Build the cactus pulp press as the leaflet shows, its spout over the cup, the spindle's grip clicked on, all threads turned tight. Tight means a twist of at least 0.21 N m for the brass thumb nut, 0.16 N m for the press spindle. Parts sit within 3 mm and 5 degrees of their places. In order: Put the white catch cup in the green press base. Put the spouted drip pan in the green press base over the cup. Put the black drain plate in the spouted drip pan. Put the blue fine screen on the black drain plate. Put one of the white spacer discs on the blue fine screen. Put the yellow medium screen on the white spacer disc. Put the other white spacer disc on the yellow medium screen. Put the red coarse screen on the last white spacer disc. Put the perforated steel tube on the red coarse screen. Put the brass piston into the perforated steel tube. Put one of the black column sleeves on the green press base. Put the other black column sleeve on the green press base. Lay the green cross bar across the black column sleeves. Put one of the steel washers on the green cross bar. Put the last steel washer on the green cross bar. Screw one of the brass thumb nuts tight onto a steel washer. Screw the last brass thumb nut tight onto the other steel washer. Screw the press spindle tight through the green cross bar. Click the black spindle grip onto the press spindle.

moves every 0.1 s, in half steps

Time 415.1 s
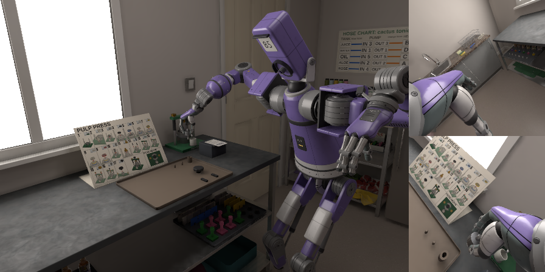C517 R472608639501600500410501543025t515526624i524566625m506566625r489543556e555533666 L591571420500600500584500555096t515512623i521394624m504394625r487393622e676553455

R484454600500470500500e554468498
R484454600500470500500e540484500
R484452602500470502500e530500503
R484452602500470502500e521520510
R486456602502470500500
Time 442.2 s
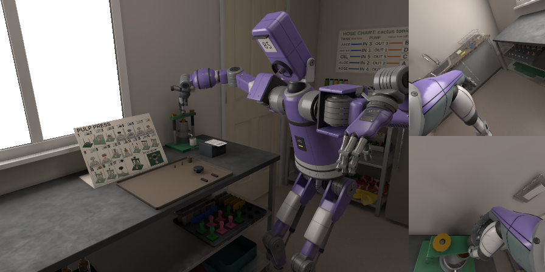C517 R462594702500600501471499596031t515524624i524570625m506570626r490541559e541539663 L591571420500600500584500555096t515512623i521394624m504394625r487393622e676553455

R504500502498396500500
R504500500498400500500
R500500500498406500500r500499502
R498500500498406502500t500499501i500501500r500499503
R498500502498410502500i500498500m500498500r500499507
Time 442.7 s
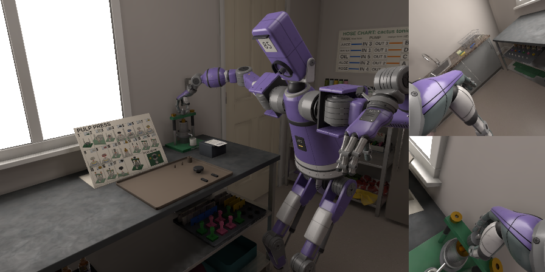C517 R462594702500600500408500538032t515523624i524570625m506570626r490540561e554540668 L591571420500600500584500555096t515512623i521394624m504394625r487393622e676553455

R500498502500416502500t500503501i500495500m500494500
R498500500500416500500t500505500
R498500500500428500500t500506500i499500500
R500500498500484500500t500504499i499497499m500498499e486518497
R502500498502544500500t500512496i499494498m500495497r500500498
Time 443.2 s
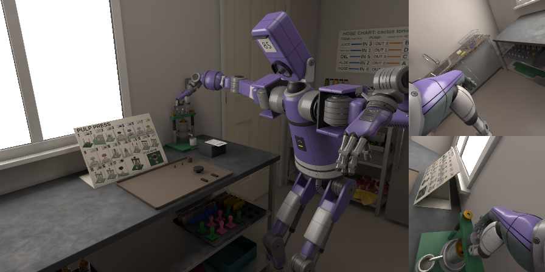C517 R462593703500600499400500495027t515525625i524568625m506566626r490540566e546551667 L591571420500600500584500555096t515512623i521394624m504394625r487393622e676553455

R504500500502576500500t502520494i499490497m500492496r500500497
R502500500500584500500
R500500498500586500500t504518495i498489497m500490496r500500497
R500500498500592500500r500500497
R500498498500594500500e474472487
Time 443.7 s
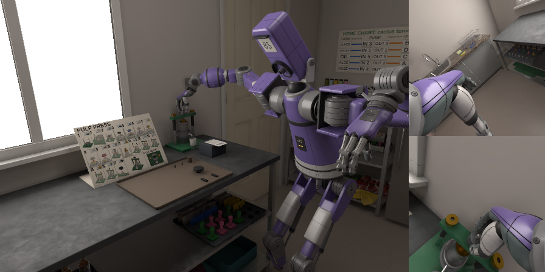C517 R462594703501600499426501567024t514528624i524567625m506566625r490540561e554539667 L591570420500600500584500555096t515512623i521394624m504394625r487393622e676553455

R498498498502598500500r500500497
R498498500502604500500
R496498500502604500500t502512497i499493499m500494498
R498498500502594502500t501503500i500499500m500499500r500500501e419574478
R498498502502582502500t501500500i500502500m500501500r500500502
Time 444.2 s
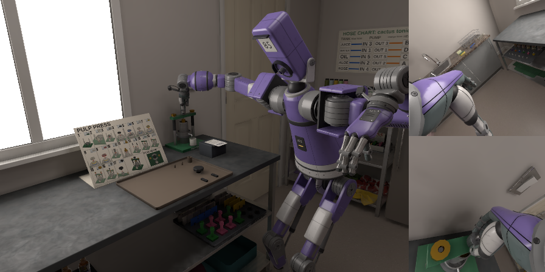C517 R462593703499600500505500600026t513525625i524567625m506566625r490540559e538546663 L591571420500600500584500555096t515512623i521394624m504394625r487393622e676553455

R500500502500566500500t502500500i500503500m500502500
R504506502500516498500t502500499i500504500m500502499
R500504498502462498500t501500499m500502500e547442525
R504496500502436498500i500501500
R506500499498418498500m500501500
